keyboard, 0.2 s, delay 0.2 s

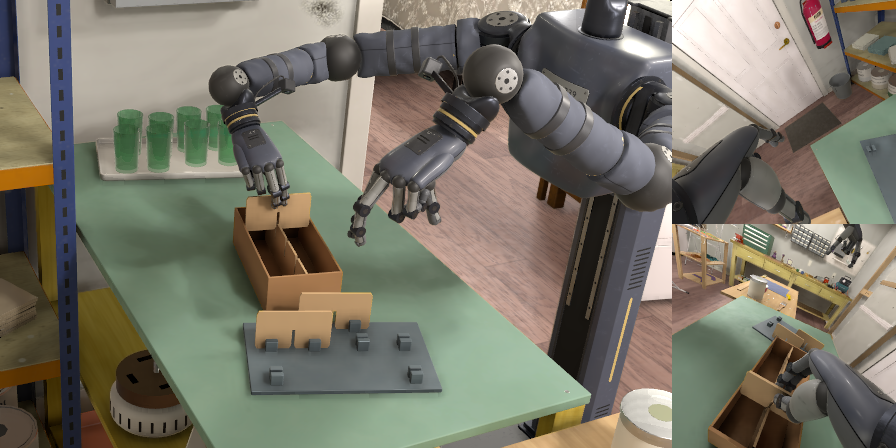R -27 850 1702, 28 96 -3, 35 -13 -93, 0, tips 15 40 124, 23 54 125, 6 53 125, -10 43 56, -22 42 51. L 134 616 1190, 0 100 0, 86 0 51, 96, tips 15 12 123, 23 -106 124, 6 -106 125, -10 -40 67, -22 -39 60. Base. Camera 1771, 4 46 89, 100 -9 0

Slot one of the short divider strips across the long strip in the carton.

R> f11 w1 e1 thumb 0 -4 2 index 0 1 0 middle 1 2 1
